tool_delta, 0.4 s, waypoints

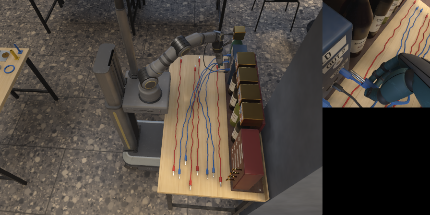R 331 1272 1122, 26 89 38, -10 42 -90, 10, tips 13 28 104, 18 50 105, 4 51 105. Base. Camera 1476, -5 85 52, 100 5 0

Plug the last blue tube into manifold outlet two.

R528500507499502503490t504514495i499491497m500495498 B500500500
